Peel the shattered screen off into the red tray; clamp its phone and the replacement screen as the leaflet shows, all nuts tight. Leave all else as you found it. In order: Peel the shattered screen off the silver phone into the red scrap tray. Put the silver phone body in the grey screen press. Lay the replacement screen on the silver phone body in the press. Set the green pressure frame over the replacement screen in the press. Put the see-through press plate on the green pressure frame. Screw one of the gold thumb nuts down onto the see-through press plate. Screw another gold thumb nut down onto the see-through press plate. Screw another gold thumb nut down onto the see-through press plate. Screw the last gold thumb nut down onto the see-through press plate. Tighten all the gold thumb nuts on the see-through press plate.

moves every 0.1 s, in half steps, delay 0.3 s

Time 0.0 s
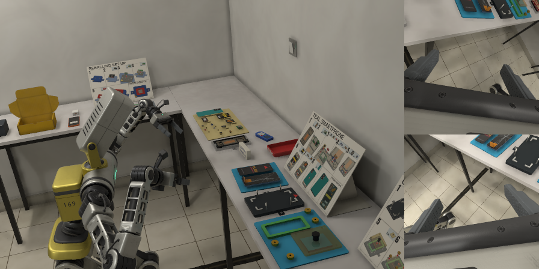C525 R454706604536557574590500456110e415723513 L446721740565557450459471414110e360741758

hold
R500496500 L500496500
R500486500e500486500 L500486500e500486500
R500474500e498472499 L500474500e500474500
R500462500e500464500 L500462500e500464500
R500454500e506460502 L500454500e501456503
R500450500e509458504 L500450500e501452503
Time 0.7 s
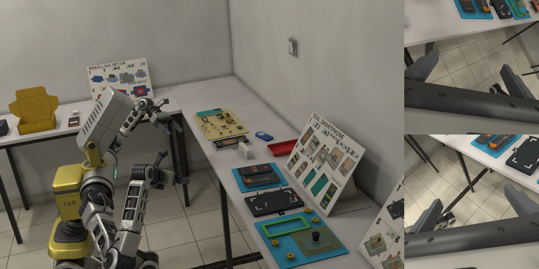C525 R454702604536557574590500456110e415720513 L446717740565557450459471414110e360737759

R500456500e504458501 L500456500e500456500
R500456500e500456500 L500458500e500458500
R500460500e498460499 L500462500e500462500
R500462500e500462500 L500460500e500462500
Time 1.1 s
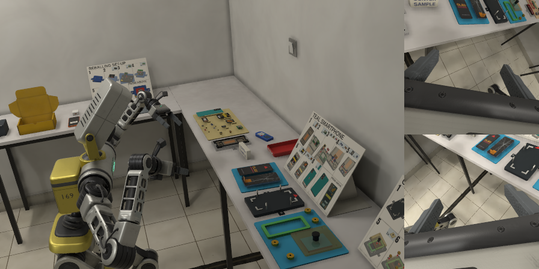C525 R455691603536557574590500456110e417711514 L446707740565557450459471414110e360727759

R500460500e502462501 L500460500e500460500
R500462500e498460499 L500462500e500462500
R500464500e498462499 L500464500e500462500
R500464500e500464500 L500464500e500462500
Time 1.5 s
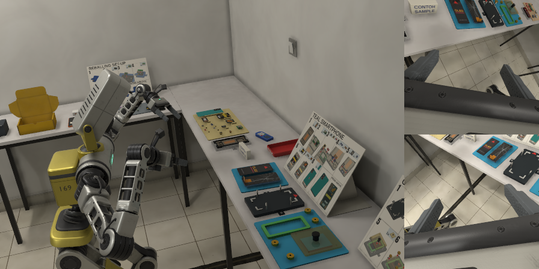C525 R454684603536557574590500456110e417702514 L446699740565557450459471414110e360719759

R500464500e500462500 L500464500e500464500
R500466500e500464500 L500466500e501466498
R500462500e500462500 L500462500e501462498
R500462500e496458499 L500462500e499460497
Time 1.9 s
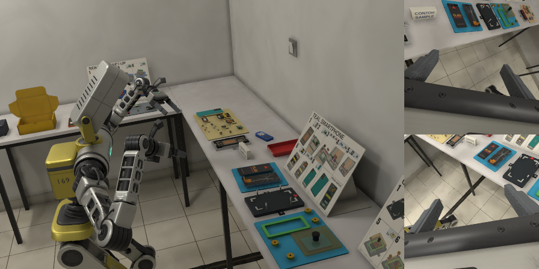C525 R454676603536557574590500456110e417694514 L446691740565557450459471414110e360711759

R499470502e489458496 L500470500e497466497
R500482500e491472496 L500482500e497478497
R500492500 L500492500
hold
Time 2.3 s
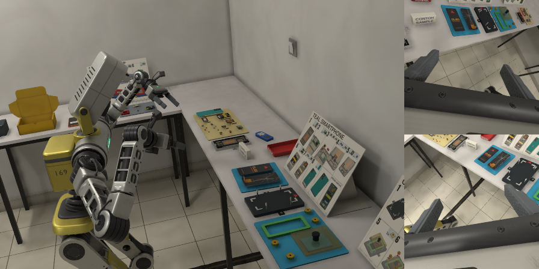C525 R454668604536557574590500456110e416685513 L446683740565557450459471414110e360703759

hold
hold
hold
B500500502
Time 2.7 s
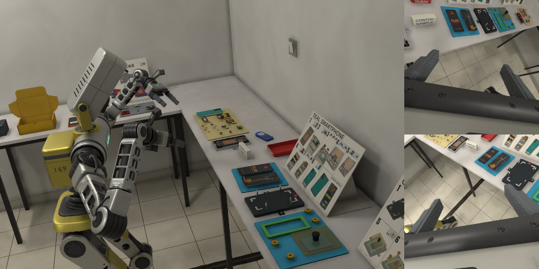C525 R454667604536557574590500456110e415684513 L446683740565557450459471414110e360702758

B500500511
B500500527
L499500502 B500500543
R501500503 B500500555
L497500501 B500500564
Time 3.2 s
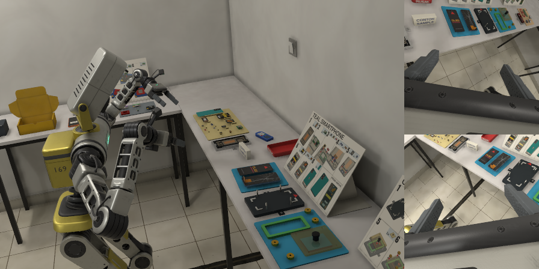C525 R455667606534557575591500458110e420684515 L444682741566557451461471413110e355702758

B500500568
B500500568
B500500563
B500500553
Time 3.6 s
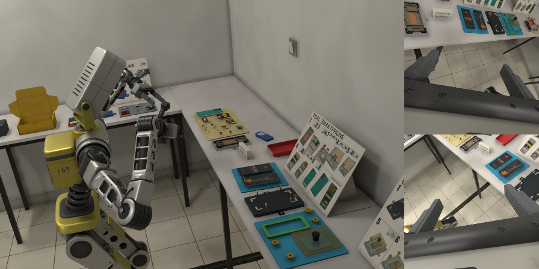C525 R459667622521557579597500475110e441684528 L424682754574557464477471407110e332702754

B500500540
B500500524
L503500499 B501500509
R499500497 L504500500 B508500500
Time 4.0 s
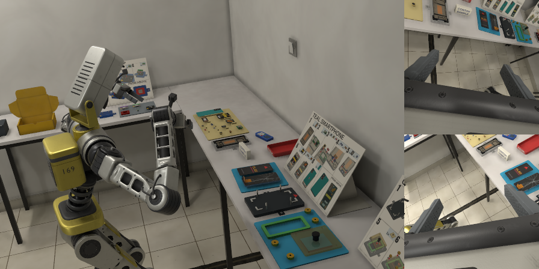C525 R459667639506557582600500492110e457684542 L401682763579557477494471405110e313702747

R501500498 B519500498
B531500499
B542500500
B551500500
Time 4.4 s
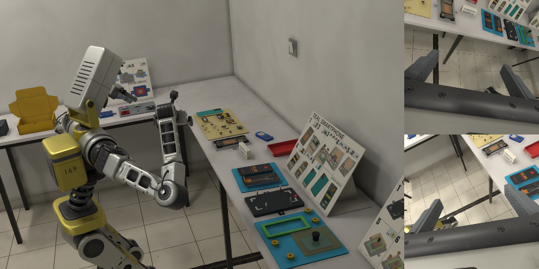C525 R461667643504557582600500495110e461684545 L401682765580557479496471404110e314702749

B558500500
B562500500
L500500500 B564500499
B564500499
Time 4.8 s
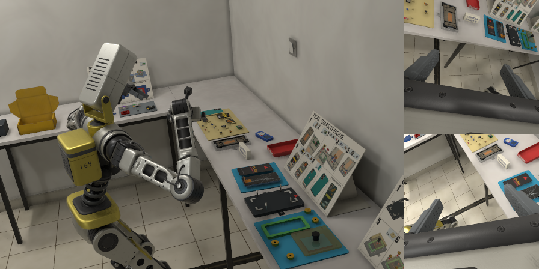C525 R477667652504557582600500495110e479684555 L417682774580557479496471404110e332702759

B562500499
B557500500
B550500500
B542500499
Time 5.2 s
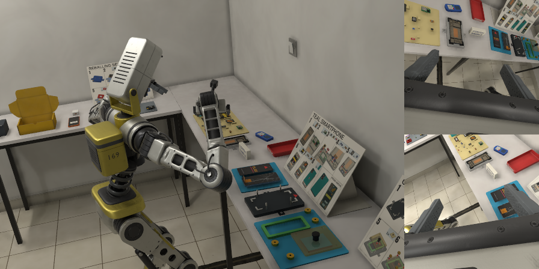C525 R502667666504557582600500494110e503684569 L441682788580557479496471404110e357702774

B532500499
B520500500
B509500500
B501500493
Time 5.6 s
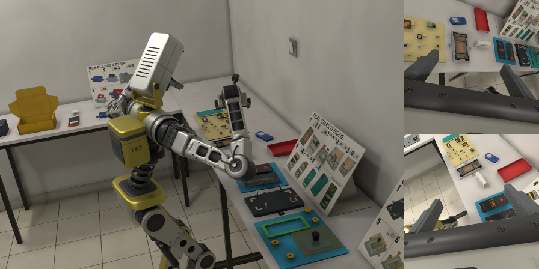C525 R520667677504557582600500494110e520684579 L460683799579557479496471405110e374701783

B499500479
R499500497 L501500498 B500500462
L504500500 B500500448
R501500498 B500500439
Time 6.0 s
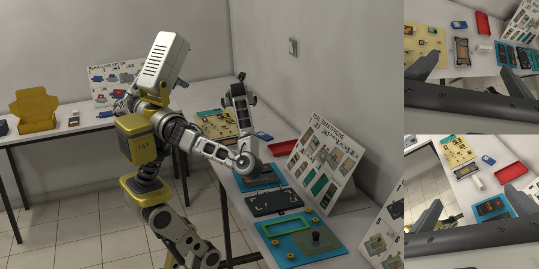C525 R523667677506557582600500493110e519684577 L464682800579557478494471405110e378702786

B501500433
R501500498 L501500498 B501500431
B500500434
B500500441
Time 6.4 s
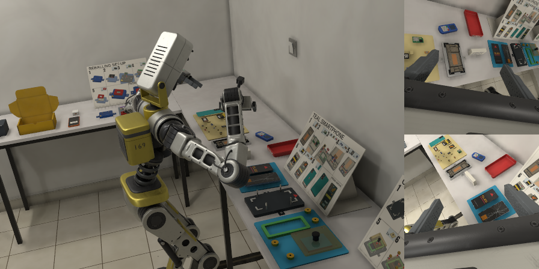C525 R522667658521557579597500474110e501684562 L488682791574557463476471407110e400701793

B500500451
R501500503 L499500502 B500500465
B500500481
R499500502 L497500503
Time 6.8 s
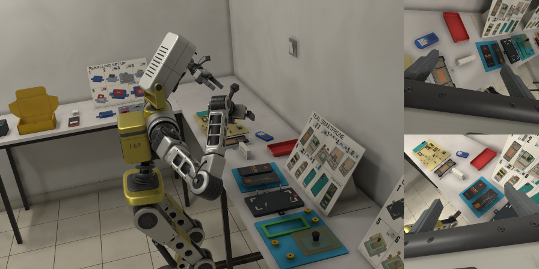C525 R519667643534557575591500459110e480684550 L508682779566557452461471413110e422701796

R501500503
L499500502
hold
hold
